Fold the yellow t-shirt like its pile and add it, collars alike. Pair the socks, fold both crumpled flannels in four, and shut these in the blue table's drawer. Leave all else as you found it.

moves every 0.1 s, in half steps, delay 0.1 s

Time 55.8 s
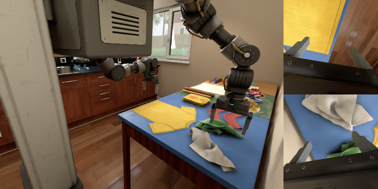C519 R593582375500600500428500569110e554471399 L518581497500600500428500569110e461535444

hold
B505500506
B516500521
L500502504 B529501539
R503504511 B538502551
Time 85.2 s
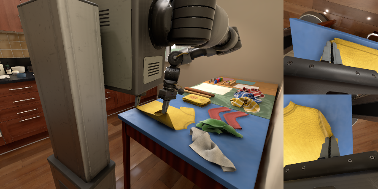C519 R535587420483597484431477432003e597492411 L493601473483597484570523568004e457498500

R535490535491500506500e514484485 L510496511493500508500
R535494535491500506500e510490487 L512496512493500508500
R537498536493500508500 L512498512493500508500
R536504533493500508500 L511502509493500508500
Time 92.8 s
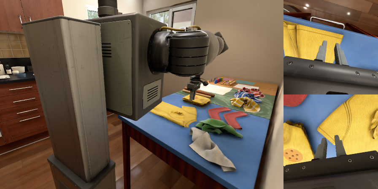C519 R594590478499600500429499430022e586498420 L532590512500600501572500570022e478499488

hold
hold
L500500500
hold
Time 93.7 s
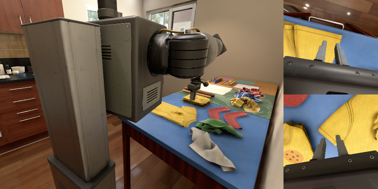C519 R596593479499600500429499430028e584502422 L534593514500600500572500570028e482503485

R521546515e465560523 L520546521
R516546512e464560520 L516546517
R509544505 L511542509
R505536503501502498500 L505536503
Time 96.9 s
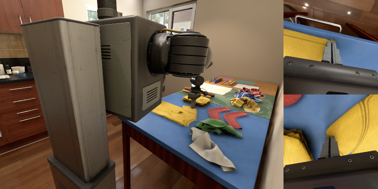C519 R599608482500600500428500431002e575518427 L537608517500600500572500569002e492521473

hold
hold
hold
hold
hold
hold
hold
hold
hold
hold
hold
R502506501
hold
R502508501
hold
hold
hold
hold
hold
hold
hold
hold
R502506501
hold
R502508501
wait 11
R502506501
hold
R502508501
hold
hold
hold
hold
hold
hold
hold
hold
R501498498501500498500 L499506502502500497500
R499486497503500495500 L497504501503500495500
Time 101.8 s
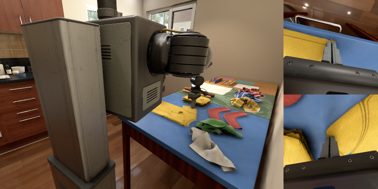C519 R599608482500600500428500431002e575518426 L537608517500600500572500569002e491521474

R498470496507500492500 L494502499506498494500
R491456495511500490500 L495492497510500492500e446476558
R487448490512500488500 L495486497511500490500e433478560
R482450484511498490500 L496480495512502488500e433480557
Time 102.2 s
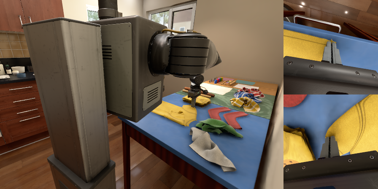C519 R598602481506600505428508431002e588508419 L537607517505600505572493569002e482516484

R477454479511498490500 L494480494510500487500
R477458477510500492500 L492482493509500489500
R473464475510500492500 L491486492509500489500
R472468473508500491500 L492488490509500489500
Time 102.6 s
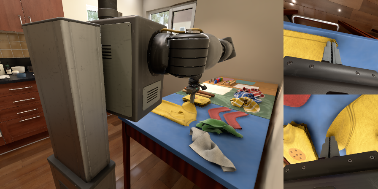C519 R594593477513598512429518432002e596501412 L535604516512599512571483568002e471513493

R468470471508500491500 L489488491508500491500
R468474469508500491500 L489490491508500491500
R467478466508500491500 L489490491508500491500
R467482466507500492500 L489492487508500491500
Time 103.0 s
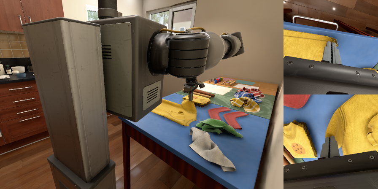C519 R588587471519596518431527433002e599497408 L533602514519597518569474567002e463512498

R466484468507500492500 L488494488508500491500
R464486467510500492500e500478496 L488496488510500492500
R462490466510500492500e491468504 L488496488510500492500
R463496464508500491500e488476509 L487496487508500491500
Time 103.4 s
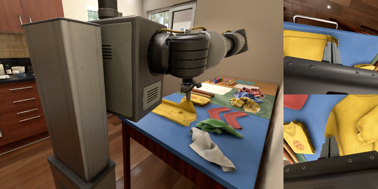C519 R581584464525594524432535435002e600493407 L531600511524594523568466565002e457512500

R463498464508500491500e481484516 L487498487508500491500
R463502464508500491500e476484520 L487500490508500491500
R465504465508500491500e467478527 L488502488510500492500
R464508467508500491500e461482533 L487502490510500492500
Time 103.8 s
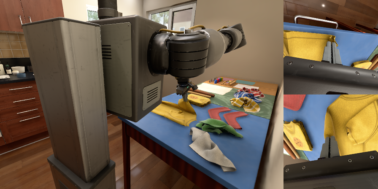C519 R574584457531590530435543437002e595489411 L529600509530591529565458563002e452512502

R464514467508500491500e453486539 L488502488509500489500
R464518467508500491500e443490545 L488504488509500489500
R466522468508500491500e435500549 L488506488509500489500
R469526470509500489500e422508556 L490508489511500490500
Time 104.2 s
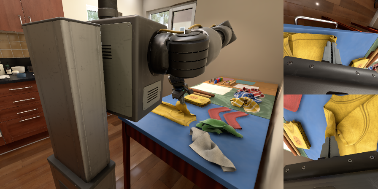C519 R567587451536587535438550440002e585487419 L527600507536587534562450560002e448515503

R473532472509500489500e411514558 L491508492511500490500
R475536476511500490500e397518559 L492510490511502490500
R479540480511500490500e392530554 L492512493511502490500
R484542483509500489500e399548547 L493514496511500490500
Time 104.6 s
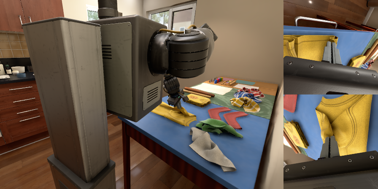C519 R562593446542581541442558444002e566491430 L525602505542581540559442556002e445518504

R487540487509500489500 L496512495509500489500
R492534493508500491500 L499510497508500491500
R496528495506500494500 L499510497507500492500
R498522496505500496500 L500506500
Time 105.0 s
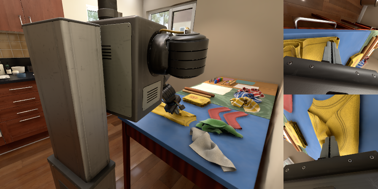C519 R560601444547576545446565447002e554501436 L524605505547576545555435553002e442522504

R498512499 L500502500502500497500
hold
hold
hold
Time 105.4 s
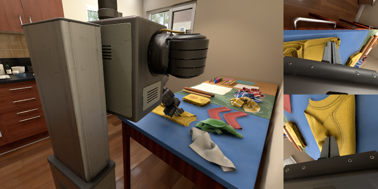C519 R559603443548574546447567448002e552503436 L524605505548574546553433552002e441522504

hold
L494500494
L490500489
L490500489
hold
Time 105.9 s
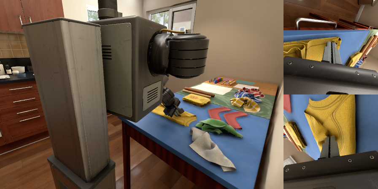C519 R559603443548574546447567448002e552503436 L523605503548574546554433552002e440523504

hold
hold
hold
R500500500501500498514 L500500500500500500514
hold
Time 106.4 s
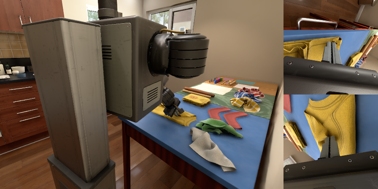C519 R559603443548574546447567448005e552503436 L522605503548575546554433552002e440523504

hold
hold
hold
hold
hold
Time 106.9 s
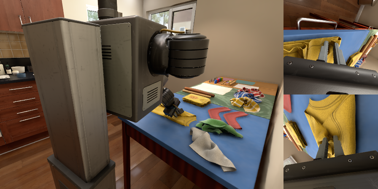C519 R559603443549574547447567449016e551504436 L522605503549574546553433552015e440523504

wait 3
R496494495 L496496495
R489482487 L490484489
R483468482499500502500 L483470482499500502500
R481460481495500504500 L479458480497500505500
R483460485489502510500 L482456480491500511500
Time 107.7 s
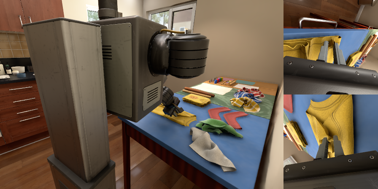C519 R557599441548575546447567448016e548499437 L520601501548575545554434552016e440520505

R492464490482502517500 L487460483482500517500
R495470497479502523500 L492464486479500523500
R497472501477500526500 L492466486477498526500
R496472502476500525500 L492468486477498526500e531446495
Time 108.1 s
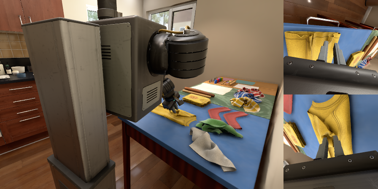C519 R555592439540584537439554442016e566486430 L517594498539584537561446558016e444510505

R497472505476498525500 L492470486476498525500e527450493
R498476508476498525500 L494472487476500525500
R500478512477500526500 L495474485476500525500e531456488
R503482514477500526500 L499476486476500525500e534452486
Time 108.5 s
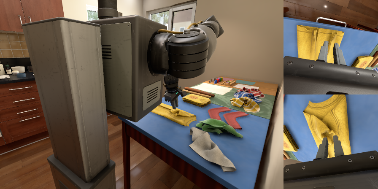C519 R554587440525594522432533434016e583480418 L516588495524594523568467566016e449501503

R507484519477500526500 L499480486477500526500e538458483
R511488521478500524500 L502484485478500524500e539464482
R512492523480500521500 L502490485480500521500e540470480
R513494522485500517500 L502492489483500516500e535474481
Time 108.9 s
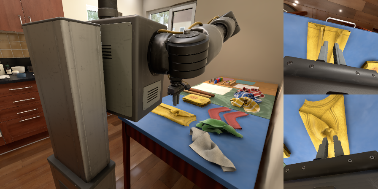C519 R556584444508599507428511431016e592479411 L516584492508599508571489569016e457494500

R510496518488500512500 L500496493488500512500
R507500511493500508500 L499498495493500508500
hold
L501500498499500502500
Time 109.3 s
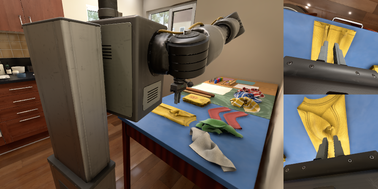C519 R558584447501600500428501431016e593480410 L516584491500600501572499569016e460492498

hold
L500500500
hold
hold
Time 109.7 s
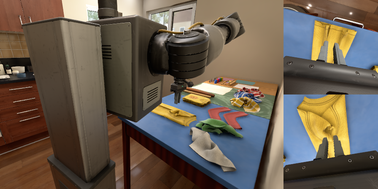C519 R558584447501600500428501431016e593480410 L516584491500600500572500569016e461492498

hold
L499500502
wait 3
R505506503500500500509 L504506500500500500540
R512514507 L510514499500500500540
R519524511 L517526499500500500540
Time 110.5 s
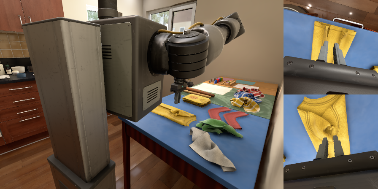C519 R559584448501600500428501431025e593481410 L517584491500600500572500570016e461493497

R521530515e498518508 L522534499500500500540
R521534515 L520540498500500500530
R518534513 L517540499
R513536510 L512540500
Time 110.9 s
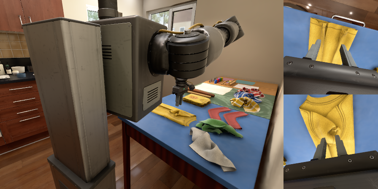C519 R563590450501600500428500431025e594486411 L520591491500600500572500569061e466498496

R508536507 L507540500
R505538503 L504540500
R502538501 L500540500
R500536500 L500536500
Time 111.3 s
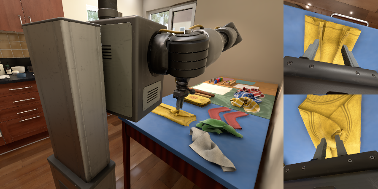C519 R564598451501600500428501431025e594492413 L522599491500600500572500569061e468504495

R498532499 L498532499
R498524499 L500524500
R500516500 L501518498
R500508500 L501510498
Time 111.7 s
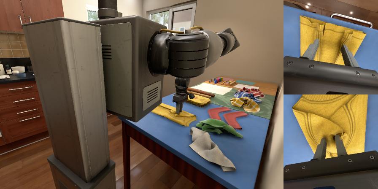C519 R564604451501600500428501431025e594496414 L522605491500600500572500570061e468508495

L500504500
hold
hold
hold
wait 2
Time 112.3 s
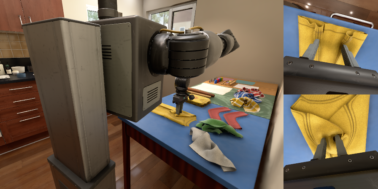C519 R564604451501600500428501431025e594496414 L522606491500600500572500570061e468508495

R500502500 L498502499
hold
R500504500 L500504500
L500504500
R500504500 L500504500
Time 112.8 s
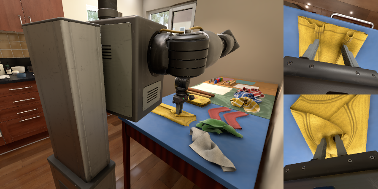C519 R564605451501600500428501431025e594497414 L522606491500600500572500570061e468509495

L500504500
R500504500 L500504500
L500504500
R500502500 L500504500
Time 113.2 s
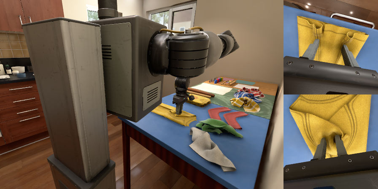C519 R564606451501600500428501431025e594497414 L522607491500600500572500570061e468509495

R500502500
hold
R500502500
R500502500
hold
L500502500
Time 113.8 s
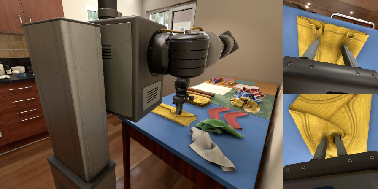C519 R564606451501600500428501431025e594497414 L522607491500600500572500570061e469509495

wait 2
R496500502 L498502503
R494502506 L494502506
R489502510 L489502510
R486502515 L485502514
R485502517 L482502517
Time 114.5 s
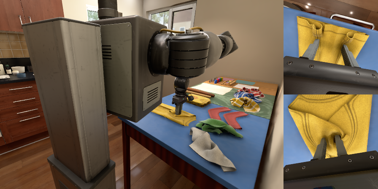C519 R563606453501600500428501431025e592498415 L521607492500600500572500570061e467509496

R483502516 L484502518
R483502516 L485502517
R485502517 L485502517
R486502515 L483502516
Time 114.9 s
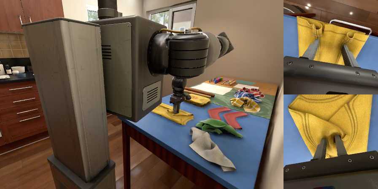C519 R560606456501600500428501431025e589499418 L518607495500600500572500570061e464509497

R486502515 L482502517
R487502513 L486502515
R488502512 L487502513
R490502508 L491502511
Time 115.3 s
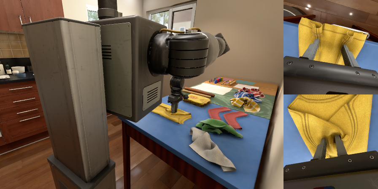C519 R557606459501600500428501431025e586500420 L515607497500600500572500569061e462509498

R493502508 L493502508
L497502505
hold
hold
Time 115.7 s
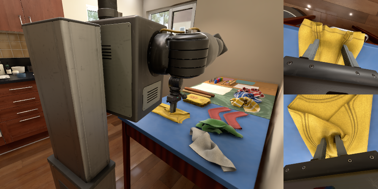C519 R556607460501600500428501431025e586500421 L514607499500600500572500570061e461509499

hold
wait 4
R500480500 L499480502
R500458500 L499460502
R501442503504498500500 L502442501503500495500
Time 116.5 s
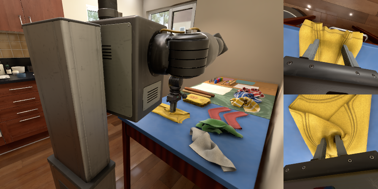C519 R556603460501600500428501431025e586497420 L514604499500600500572500570061e460506499

R499442502510496499500 L503442499503500490500
R501450503518492497500 L505450499506500483500
R499462506525488494500 L505462499510498476500
R500472507529486494500e522474476 L507470497512498472500
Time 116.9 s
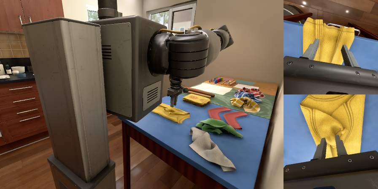C519 R556593460502599511432510428025e590490416 L515594499510599505571489570061e452501502

R499474509529486494500 L507472497512498472500
R499476506529486494500 L507474492510498471500
R499476506529486494500 L508476491510498471500
R498478508531486495500 L507478488510498471500
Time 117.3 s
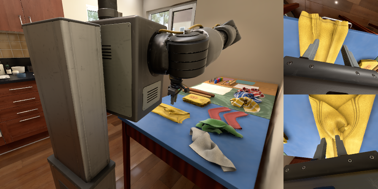C519 R556588462504595531440527425025e594487411 L516589498529595513566471569061e442500505

R498480508531486495500 L507480488512498472500e460502508
R496484507531486495500 L507482485512498472500
R497484505529488494500 L506482483512500472500
R494486506529486494500 L505484480510500471500
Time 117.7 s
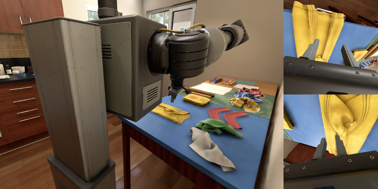C519 R555585463504586550448545427025e599488407 L517585495546586521558453567061e434502507

R493486508529486494500 L506486478510498471500
R492490505531486495500e534536467 L505488477512498472500
R492490505530486497500 L506488475512498472500
R495492504528488496500 L506490475511500474500
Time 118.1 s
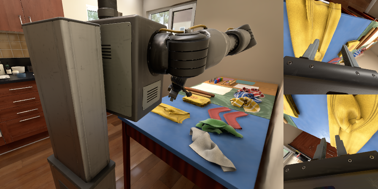C519 R554582465501575567456560433025e605494401 L518582490561574527547438563061e428509508

R495492504524490496500 L504494479509498477500
R495496501518492497500 L502496485508498484500
R495496501513494498500 L502498489505500489500
L502498492
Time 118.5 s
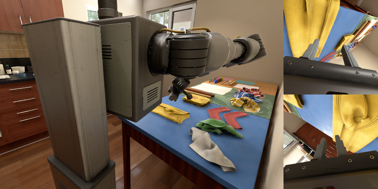C519 R553581465499565576461570439025e611504394 L519581487569565532539430560061e423517508

hold
L498498499501500498500
R500500500
L500500500
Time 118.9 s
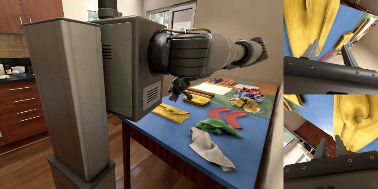C519 R553581465499565576462570440025e611505393 L519581487570564532538429559061e422518507

hold
B500500501
B500500505
B500500511
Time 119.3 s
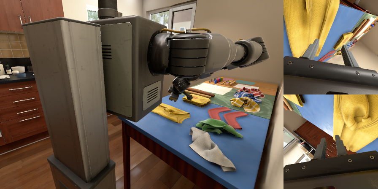C519 R553581466498565576462570440025e611505394 L519581487570564532538429559061e422518507

B500500518
L497500501 B500500524
R497500501 L497500501 B500500530
L497500501 B500500535
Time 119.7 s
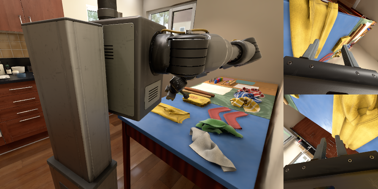C519 R546581471493565576466570437025e609505403 L510581490568564537534429562061e412518504

B500500541
R499500502 B500500546
B500500551
R497500501500498500500 B500500555
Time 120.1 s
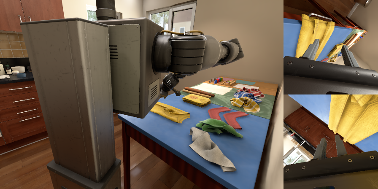C519 R530581481483565574475570433025e602505422 L493581495562564545525429566061e393518495

L498500499 B500500560
L498500499 B501500564
B501500568
B500500571
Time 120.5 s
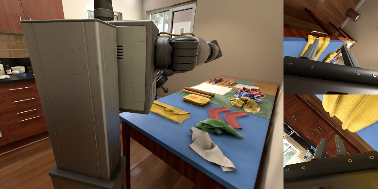C519 R507581491469565570488570430025e589505447 L467581498552564556512429569061e370518480

B500500575
R498498499 L498498499 B500500578
L498498499500498500500 B500500582
B500500583
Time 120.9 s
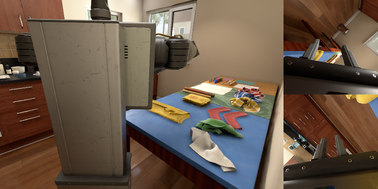C519 R476581497453565560505570429025e566505473 L436581495538564567496429570061e346518454

B500500584
B500500586
B500500586
B501500588
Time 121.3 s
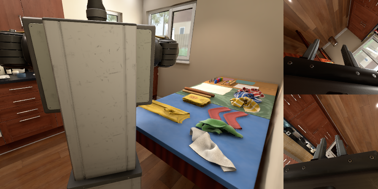C519 R442581496440565547523570432025e535505495 L404581483519564574478429567061e327518421

B501500587
B500500588
B500500586
B500500586
